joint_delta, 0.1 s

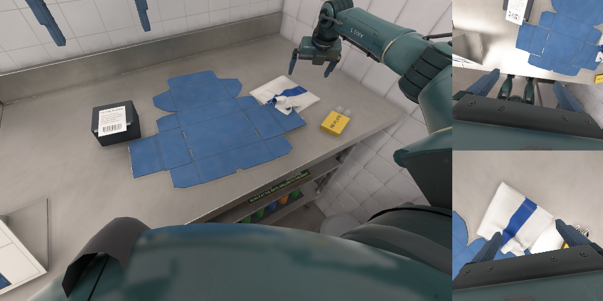R joints 75 55 -72 50 -108 73 -154, 588 -560 115, 26 -16 -95, -53 -85 -1, 110. L joints 125 5 -102 64 -55 98 -123, 481 -3 380, 0 0 -100, 0 -100 0, 110. Torso joints 487. Base. Head -24 51. Camera 98 -31 509, 57 -26 -78, -41 -91 0

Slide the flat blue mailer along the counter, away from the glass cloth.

R494496500494501492498492 L479496494516487474510500 B500500500
